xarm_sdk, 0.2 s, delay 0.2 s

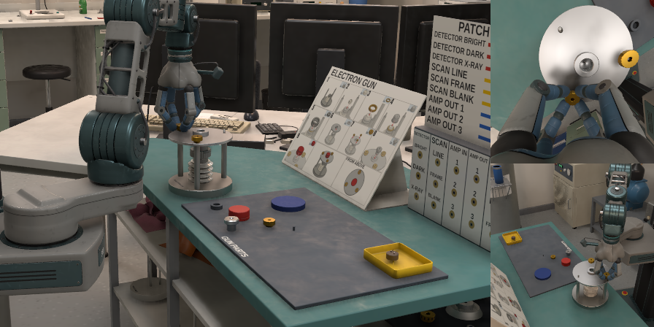R 365 434 157, 0 0 -100, -92 -38 1, 20, tips 0 -19 156, 20 0 156, 0 20 156, -19 0 156. Base. Camera 216 -1446 625, 16 94 -29, 99 -16 2
arm.set_servo_cartesian([364.6, 433.7, 157.2, 179.7, -0.1, -67.4])
arm.set_gripper_position(106)
arm.move_thumb(0.0, -19.5, 156.2)
arm.move_index(20.1, 0.0, 156.3)
arm.move_middle(0.0, 19.6, 156.1)
arm.move_ring(-19.1, 0.0, 155.8)
base.move(0.0, 0.0, 0.0)

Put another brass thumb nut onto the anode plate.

arm.set_servo_cartesian([365.6, 434.1, 157.5, 179.9, 0.0, -119.1])
arm.set_gripper_position(29)
arm.move_thumb(0.0, -11.4, 151.9)
arm.move_index(7.0, 0.0, 150.2)
arm.move_middle(-1.0, 3.6, 147.3)
arm.move_ring(-5.3, 0.0, 148.3)
base.move(-0.1, 0.0, 0.0)
